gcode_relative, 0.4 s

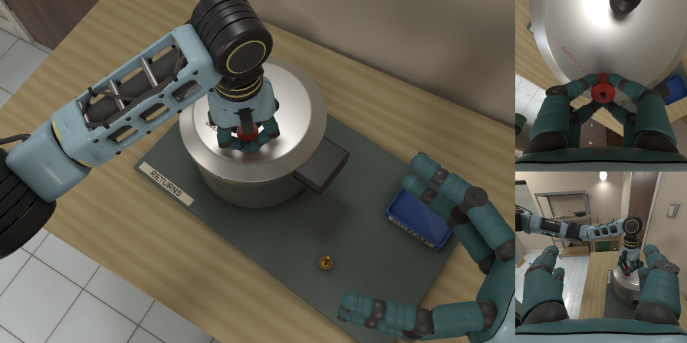R 475 -90 437, -1 100 -7, 100 1 -4, 112, tips 19 -66 131, 19 66 131, -19 66 131, -19 -66 131. L 593 140 212, 0 0 -100, 67 -74 0, 13, tips 19 17 130, 19 -12 131, -19 -1 129, -19 6 130. Base. Camera 344 -61 807, 32 24 -92, 52 -86 -5

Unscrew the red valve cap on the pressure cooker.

T2 G91 G1 X0.0 Y0.0 Z0.0 A0.0 B0.0 C0.0 S18.6
T2 M100 (thumb) 0.1 1.6 0.3
T2 M100 (index) 0.0 -4.9 0.6
T2 M100 (middle) 0.0 -4.2 1.2
T2 M100 (ring) 0.0 4.3 -0.6
